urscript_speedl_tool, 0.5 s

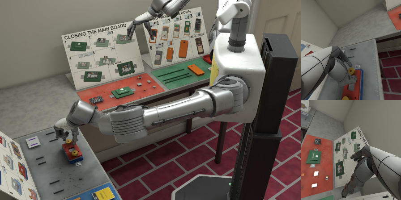R -40 856 1781, 0 100 0, -100 0 9, 104, tips 9 -10 133, 25 112 135, 7 113 135, -11 113 131. L -339 1048 1168, 1 100 0, 88 -1 -48, 20, tips 14 -25 134, 16 -77 135, 7 -47 80, -11 -44 71. Base. Camera 1096, 1 58 81, 100 -1 0

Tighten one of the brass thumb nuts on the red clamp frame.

speedl(in_tool([-0.001, 0.000, 0.001, 0.00, 0.00, 0.00]), a=5) # right
rq_move(0) # right
set_thumb([0.000, 0.000, 0.000]) # right
set_index([0.000, 0.000, 0.000]) # right
set_middle([0.000, 0.000, 0.000]) # right
set_ring([0.000, 0.000, 0.000]) # right
speedl(in_tool([-0.002, 0.001, -0.001, 0.01, 0.00, -1.87]), a=5) # left
rq_move(211) # left
set_thumb([0.000, 0.000, 0.000]) # left
set_index([0.000, 0.002, 0.000]) # left
set_middle([0.000, 0.000, 0.000]) # left
set_ring([0.000, 0.000, 0.000]) # left
set_base([0.000, 0.000, 0.000])
